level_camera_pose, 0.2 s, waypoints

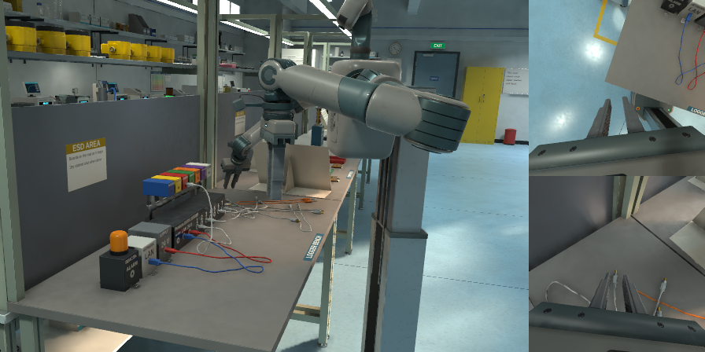R -150 518 2216, -24 82 51, 91 0 42, 27. L 31 255 1037, 0 100 0, -22 0 97, 27. Base. Camera 1405, 1 21 98, 100 -4 0
R462630804476582551591500542027 L508564509500600500478500597027 B500500500

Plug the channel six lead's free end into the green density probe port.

R461639807474582551589500545027
